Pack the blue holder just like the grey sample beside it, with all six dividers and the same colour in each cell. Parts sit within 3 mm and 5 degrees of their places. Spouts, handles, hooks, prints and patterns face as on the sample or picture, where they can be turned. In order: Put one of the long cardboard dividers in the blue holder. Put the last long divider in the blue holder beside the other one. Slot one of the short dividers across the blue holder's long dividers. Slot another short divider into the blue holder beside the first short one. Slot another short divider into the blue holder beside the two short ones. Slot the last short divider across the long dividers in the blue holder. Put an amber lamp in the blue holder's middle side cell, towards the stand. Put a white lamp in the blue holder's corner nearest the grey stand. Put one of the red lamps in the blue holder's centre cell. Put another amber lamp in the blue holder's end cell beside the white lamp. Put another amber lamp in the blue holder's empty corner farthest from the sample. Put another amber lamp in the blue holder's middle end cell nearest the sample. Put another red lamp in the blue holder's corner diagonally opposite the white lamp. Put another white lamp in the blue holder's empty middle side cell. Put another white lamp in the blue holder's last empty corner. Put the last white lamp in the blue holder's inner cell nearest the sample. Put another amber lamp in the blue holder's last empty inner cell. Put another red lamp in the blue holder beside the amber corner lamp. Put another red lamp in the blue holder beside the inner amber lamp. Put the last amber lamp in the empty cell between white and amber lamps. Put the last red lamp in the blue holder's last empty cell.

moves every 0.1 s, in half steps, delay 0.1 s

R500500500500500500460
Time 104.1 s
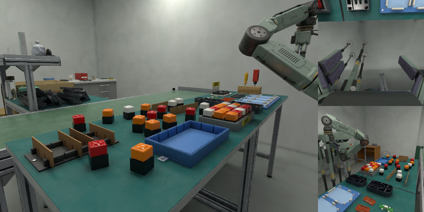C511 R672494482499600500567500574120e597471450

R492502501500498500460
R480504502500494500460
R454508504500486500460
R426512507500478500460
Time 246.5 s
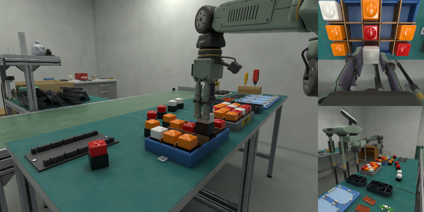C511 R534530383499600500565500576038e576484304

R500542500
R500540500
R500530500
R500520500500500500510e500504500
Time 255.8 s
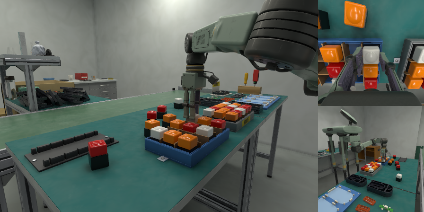C511 R531540417500600500565500576038e548486328

hold
hold
hold
hold
R500488500
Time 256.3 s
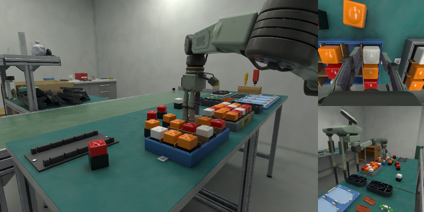C511 R531541417500600500565500576047e548485328

R500474502500500500505
R501454508
R500444520500502500500
R497460553500504500500e476470549
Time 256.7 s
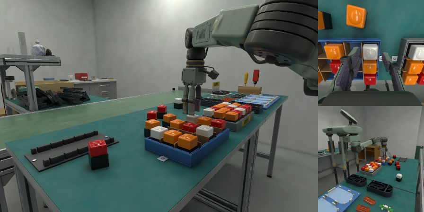C511 R531533418499600500565500576052e548483329

R498484588500504500500
R498500604500506500500
R499502606500506500500
R497500606500506500500e466490602
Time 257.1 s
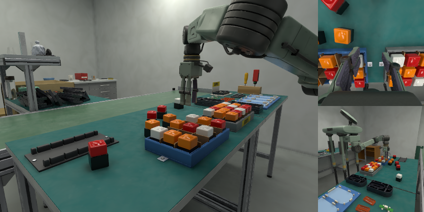C511 R531530436500600500568500574052e541479344

R497500606500506502500e473490600
R499500606502506502500e480494601
R499500606502506500500
R497500604502506500500
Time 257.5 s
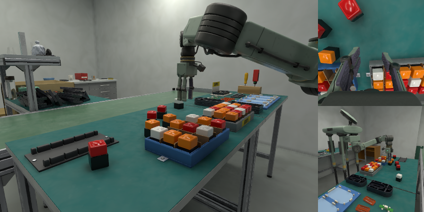C511 R530530459500600500571500571052e534477366

R497500608502506502500
R497500608502506502500e503502605
R497502604500506502500e511502604
R497502604500506502500e517506605
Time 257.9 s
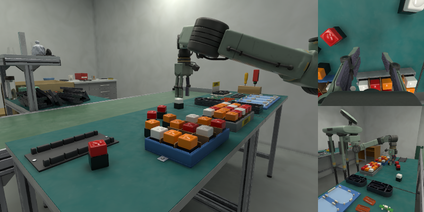C511 R530530482500600500574500567052e533478389

R497504604502506502500e523512604
R497506604502506502500e529516604
R497510604502506502500e537516605
R497518594
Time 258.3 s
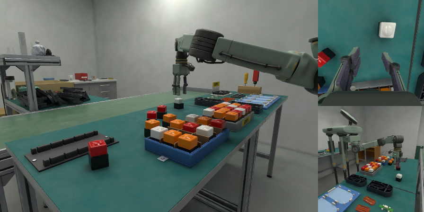C511 R529530504500600500577500564052e538480412

R497522582502504502500
R495526552
R496524525
R495516507
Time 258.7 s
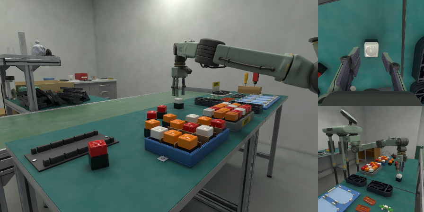C511 R529535519500600500578500562052e547485430

hold
hold
hold
R502512500498502500500
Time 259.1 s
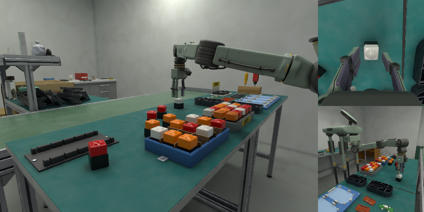C511 R529536519500600501578500562052e547486431

R504524497498502500490
R502528498
R500520498
R502512500
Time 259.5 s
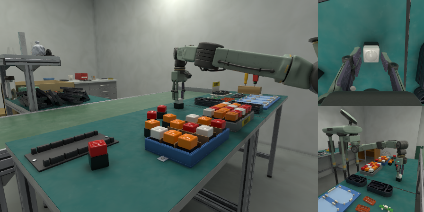C511 R529541519500600500579500562043e546488430

hold
hold
R500500500500500500460
R500500500500500500460
R500500500500500500460
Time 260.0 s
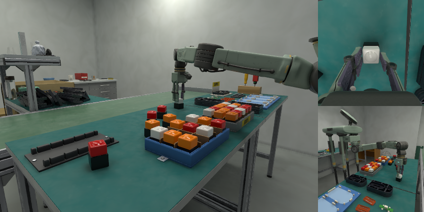C511 R529542519500600500579500561042e546488430

R500500500500500500461
hold
hold
hold
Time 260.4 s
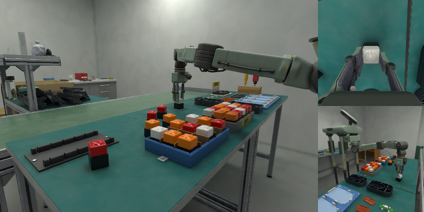C511 R529542519500600500579501562038e546488430

hold
R500486500
R500470498e504482501
R500442490500502500500e505466493
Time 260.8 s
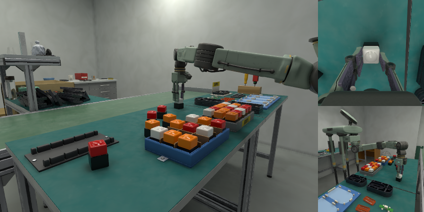C511 R529541519500600500579501562038e546488430

R500420478500508500500e501456484
R500410455500514498500e491452461
R500416435500522498500
R501434414500528500500
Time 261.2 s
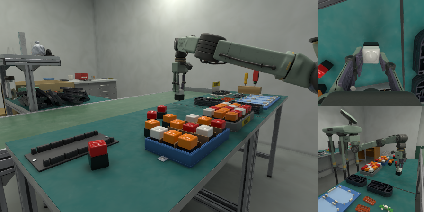C511 R529526514500600500582500557038e545480426

R502450400500532500500
R502468390498536498500e466480392
R502480386498538498500e472486391
R504492386498538498500e476498389
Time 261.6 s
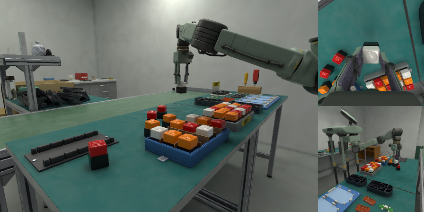C511 R530515494499600501593501537038e538473406

R504498387498538498500e482506391
R503500384498538498500e488508390
R502500386498538498500e495514391
R502500386500538498500e499520392
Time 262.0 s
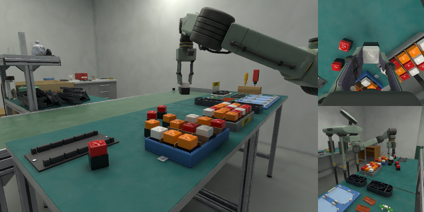C511 R530513470499600500599501510038e535473382

R502500386500538498500e505524393
R502500386498538498500e519506393
R502500386498540498500e531496391
R503500384498540498500e537502392
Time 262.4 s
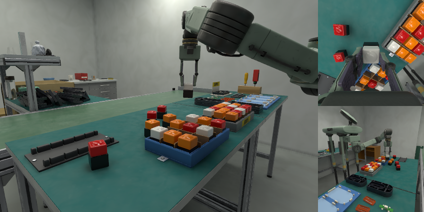C511 R531513446500600500598501483038e536477359

R504500386500538500500e547500392
R502500386500538500500e556500392
R502500386500538498500e565496399
R502506388498538498500e566506407
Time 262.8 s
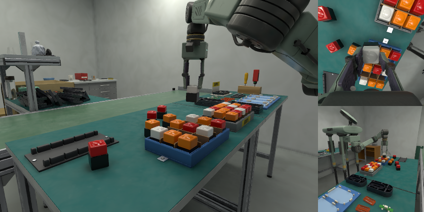C511 R532513422499600500590501456038e546476335

R501518394498534500500e573504412
R502546431500522500500e550516440
R500570465500510498500e522530465
R499564492
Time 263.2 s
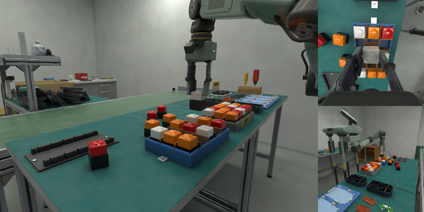C511 R532518401500600500577500436038e560478318

R500544498
R500520500500500502500
R500506500
hold
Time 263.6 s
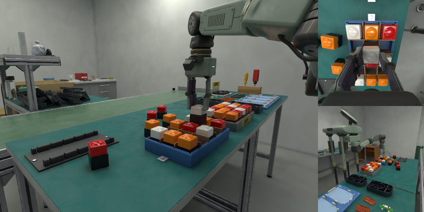C511 R532528400500600500576500435038e560484315

hold
hold
R502504498
R504512497500502500500
R504526497
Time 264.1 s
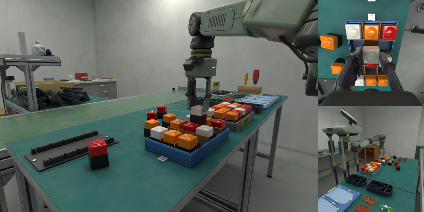C511 R532529400500600500576500435038e560484315

R502538500
R500544500e500514498
R500540500
R500530498
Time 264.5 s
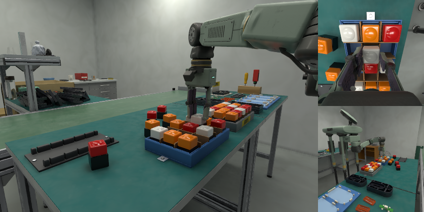C511 R532537399500600500576500435038e560487314

R500522500500500500510
R500512500500500500509
hold
hold
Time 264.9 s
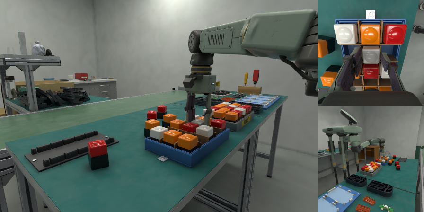C511 R532540399500600500576500435047e560490314

hold
hold
R500488500500500500505
R498472502
R493454507
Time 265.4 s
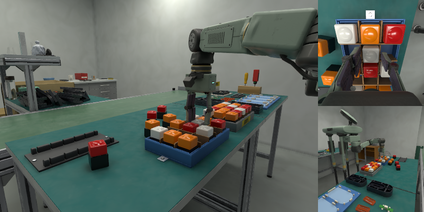C511 R532539399500600500576500435050e560489314

R485444517500504500500e486468523
R463462541500510500500e463472545
R441486568500514500500e441486568
R429502580500518500500e433496581
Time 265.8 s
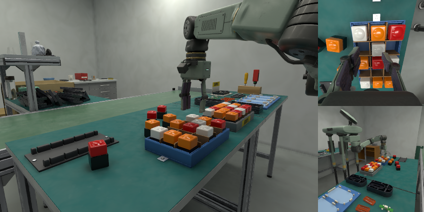C511 R527530405500600500572500431052e556484319

R429506580500518502500e440500582
R436516573500516502500e448510574
R448526560500512502500e460514562
R466532537500508502500e478514535
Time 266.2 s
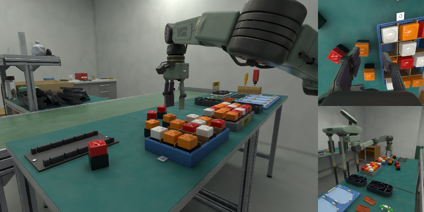C511 R513532421501600500564499423052e543484336

R484528515
R496516503
hold
R500502500
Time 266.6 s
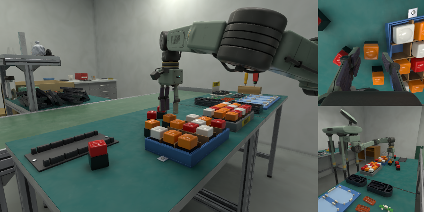C511 R510536425500600500562500421052e540487341

hold
R500502500
R500512500
R500522498500498500490
R500526498
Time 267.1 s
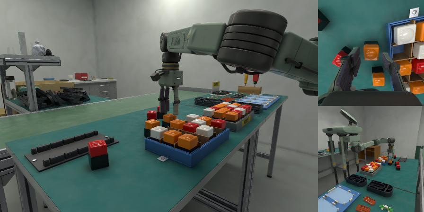C511 R510538425500600500562500422052e540487340

R500520498
R500512500
hold
hold
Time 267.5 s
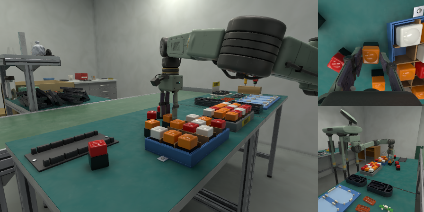C511 R510542424500600500563500422042e540490340

R500500500500500500460
R500500500500500500460
R500500500500500500460
R500500500500500500490
R500500500500500500490
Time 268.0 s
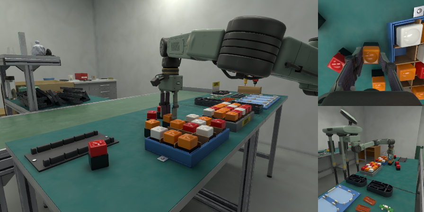C511 R510542424500600500563500422038e540490340

R500500500500500500490
hold
hold
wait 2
R500488500
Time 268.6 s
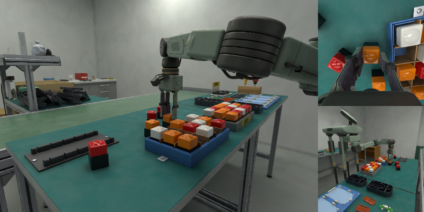C511 R510542424500600500563500422038e540490340

R500470498
R501442494e508468499
R503418485e513454496
R504404469500496500500e521456482
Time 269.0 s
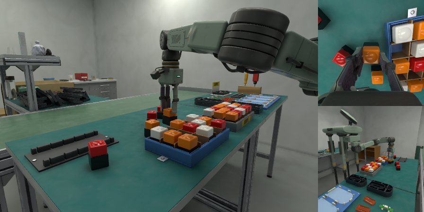C511 R510533424500600500563500422038e541487340

R507408450500492500500e531458468
R511426427500490500500e540472450
R516448408500488500500e549486434
R516474396500486498500e557498425
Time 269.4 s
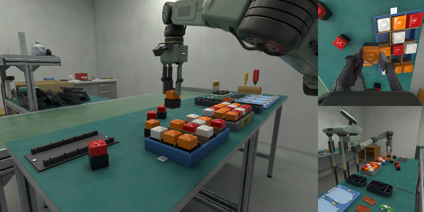C511 R512516411499600500567501426038e547478333

R517492389500486498500e573486422
R517506391498486498500e582482424
R516518399498488500500e573500434
R510548433500492500500e546524453
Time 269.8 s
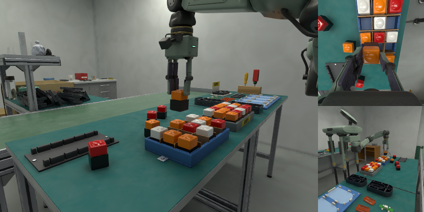C511 R516514388499600500574501433038e562476317

R504572469e519536472
R501566492
R500542498
R500520500
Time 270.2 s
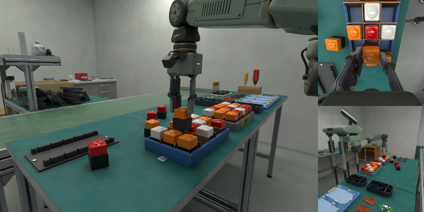C511 R517527382500600500576501435038e568482309

hold
hold
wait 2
R502504498498498500500
R501510496498498498500
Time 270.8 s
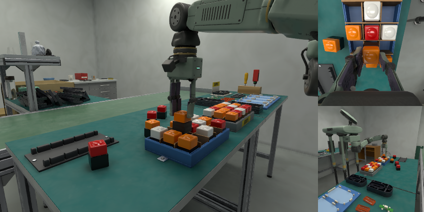C511 R517528382499600500576501435038e568484309

R502524498
R500536500
R500542500e501516496
R500540500
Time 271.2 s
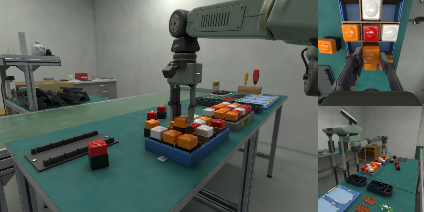C511 R517533381500600499576499435038e568486308

R500532500
R500520500500500500510
R500510500500500500509
hold
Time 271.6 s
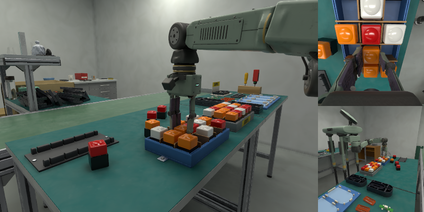C511 R517540381500600499576499435039e568489308

hold
hold
hold
R500488500500500500505
R500472502
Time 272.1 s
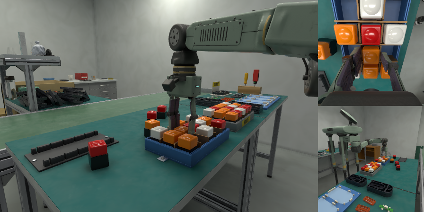C511 R517540381500600499576499435047e568489308

R496452511500496500500e494470511
R488446524500492500500e482462524
R474462558500480500500e455468545
R461488586500470500500e434476565
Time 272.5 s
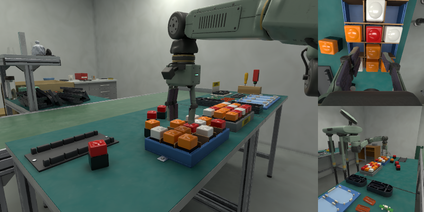C511 R516532384500600500578500438052e566484310

R455500602500464500500e427476580
R455502602500462500500e432478585
R454502604500462502500e437484589
R453502602500462502500e443488592
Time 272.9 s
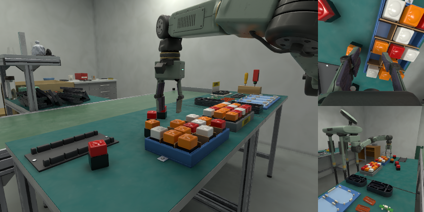C511 R507530403501600499591499459052e552479326

R454504604500462502500e448492595
R453508602500462502500e452498596
R458518593500466502500e459504591
R462526582502470502500e468510579
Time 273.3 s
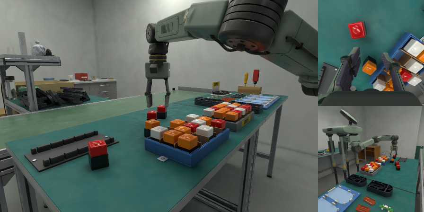C511 R497531425501600499599499485052e540477346

R475528553502482502500
R488526524500492502500
R497516505
R498506500
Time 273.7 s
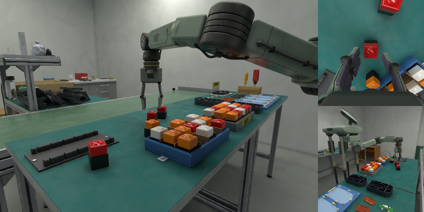C511 R492536437500600499600500500052e535479359

hold
hold
R502508500502500500500
R504516499502502500500
R502518498
